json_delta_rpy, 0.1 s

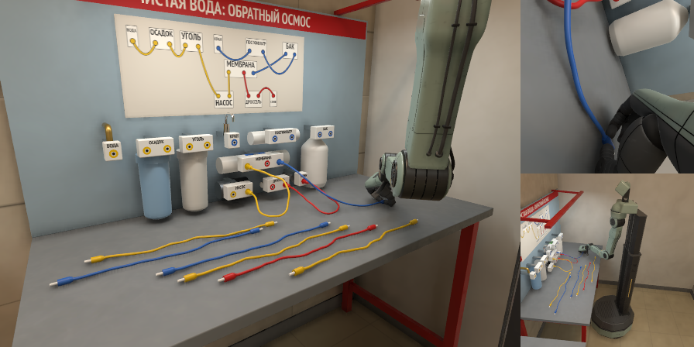R 331 -543 3, -21 -56 -81, 89 -45 9, 2, tips 22 39 128, 25 69 130, 8 52 89, -13 49 79. Base. Camera -41 609 396, 64 -73 -24, -76 -65 -1

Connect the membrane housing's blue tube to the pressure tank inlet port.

{"arm": {"position": {"x": -0.4, "y": -0.4, "z": 6.4}, "rotation": {"roll": -1.3, "pitch": 0.5, "yaw": 0.0}, "grip": 0.00, "middle": {"middle_x": 0.0, "middle_y": 1.0, "middle_z": -1.1}}}
